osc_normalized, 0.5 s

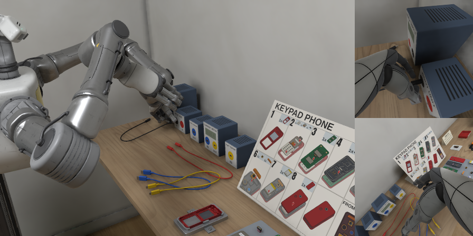R 466 -299 331, 48 58 -66, 56 -78 -28, 104, tips 9 -10 133, 25 112 135, 7 113 135, -11 113 131. L 635 130 41, 53 -14 -83, 16 -95 26, 9, tips 17 -33 123, 20 -68 124, 7 -47 75, -11 -44 67. Base. Camera 161 -1293 670, 31 87 -38, 93 -36 -8

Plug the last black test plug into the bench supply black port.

[0.000, 0.000, 0.000, 0.000, 0.000, 0.000, -1.00, 0.000, 0.000, 0.000, 0.000, 0.000, 0.000, 0.000, 0.000, 0.000, 0.000, 0.000, 0.000, -0.034, 0.014, 0.057, 0.000, 0.000, 0.000, 0.81, 0.000, 0.000, 0.000, -0.006, 0.004, 0.001, -0.002, 0.001, 0.018, 0.000, 0.005, 0.018, 0.000, 0.000, 0.000]
